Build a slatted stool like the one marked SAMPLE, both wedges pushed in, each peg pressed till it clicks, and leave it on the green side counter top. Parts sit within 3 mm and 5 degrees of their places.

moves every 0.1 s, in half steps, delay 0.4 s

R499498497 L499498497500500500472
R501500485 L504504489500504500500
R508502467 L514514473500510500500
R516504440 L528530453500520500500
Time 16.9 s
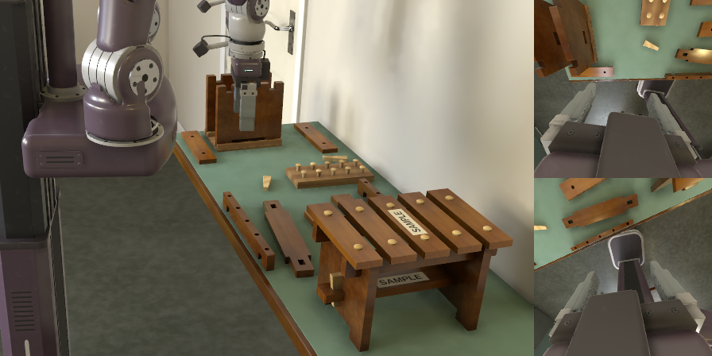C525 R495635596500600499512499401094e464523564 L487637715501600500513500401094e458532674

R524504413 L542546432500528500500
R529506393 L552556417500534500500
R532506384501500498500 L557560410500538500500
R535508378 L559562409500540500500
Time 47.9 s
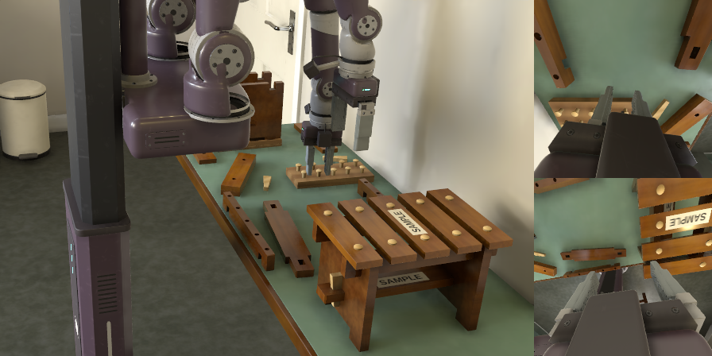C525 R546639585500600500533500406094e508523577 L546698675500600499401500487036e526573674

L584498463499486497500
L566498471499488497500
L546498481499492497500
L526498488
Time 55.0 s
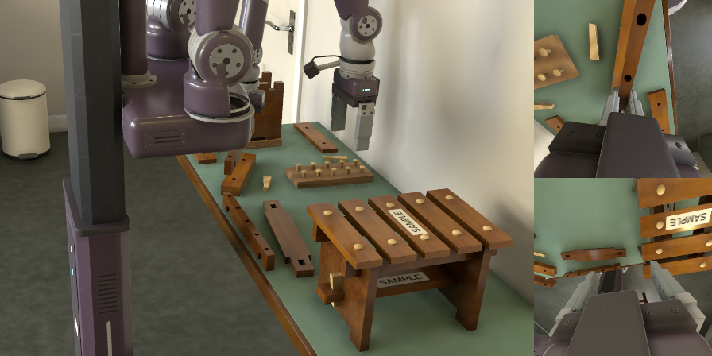C525 R546639586500600500533500406094e508523577 L494690711500600501402500517017e496563713

L499536497
L498540499
L498534499
L499518497
L499504497
hold
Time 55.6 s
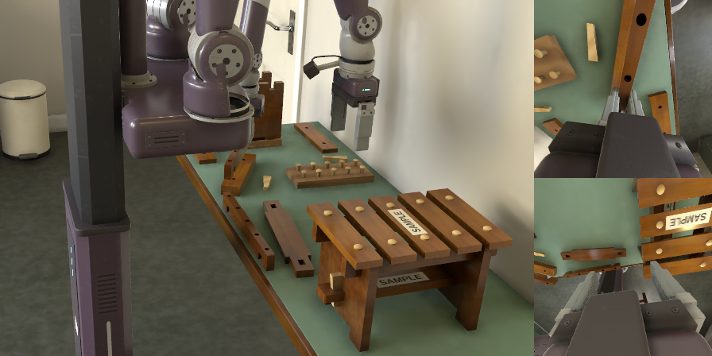C525 R546639585500600500533500406094e508523577 L494694711500600501402500517017e497567714

hold
hold
hold
hold
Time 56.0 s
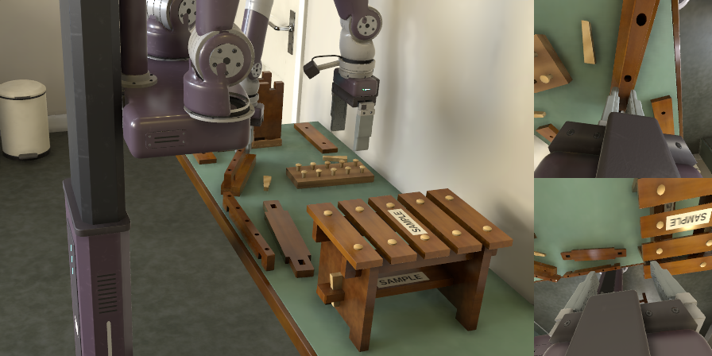C525 R546639586500600500533500406094e508523577 L494699711500600501402500517017e498572715

L500496496
hold
L499498497
L498498499500502500500
hold
L499500497
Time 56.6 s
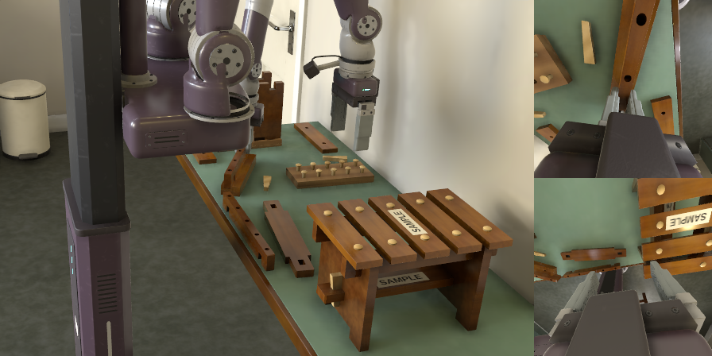C525 R546639586500600500533500406094e508523577 L494699711500600501402500517017e498572715

L499504497
L498506499
L498506499
L501506498
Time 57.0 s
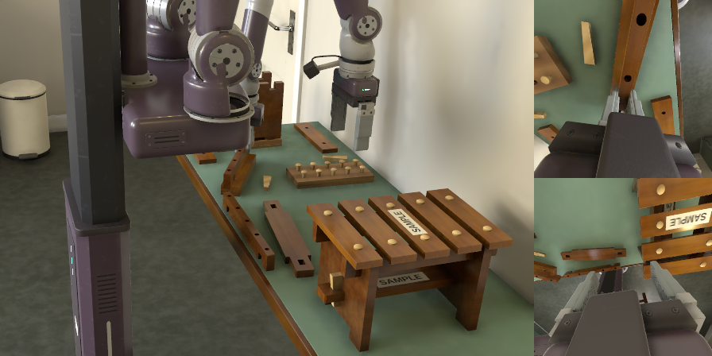C525 R546639586500600500533500406094e508523577 L494699710500600501402500518017e499572715

L499508497
L499508497
L498506499
L498498499
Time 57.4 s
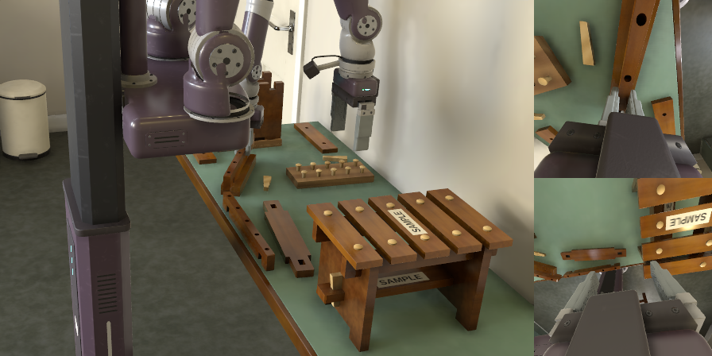C525 R546639586500600500533500406094e508523577 L494700710500600501402500518017e499574715

hold
hold
hold
hold
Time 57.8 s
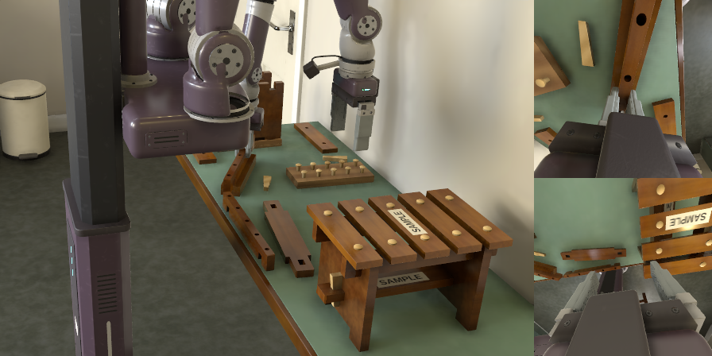C525 R546639585500600500533500406094e508523577 L494702710500600501402500518017e499575715

hold
L499498497500500500511
hold
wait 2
L498492499
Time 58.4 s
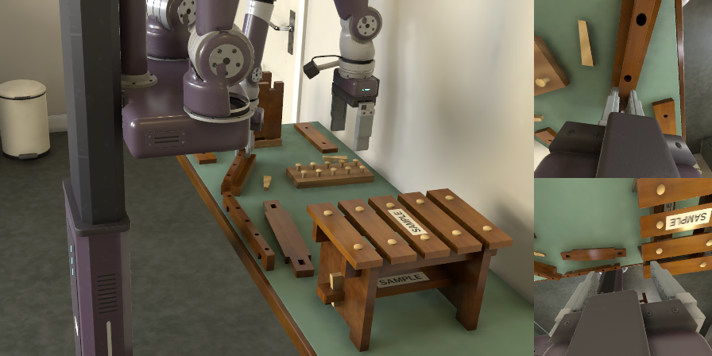C525 R546639586500600500533500406094e508523577 L494702711500600501402500518017e499575715

L498478499
L498464499
L499452497
L503452486500498500500
L512462457500494500500
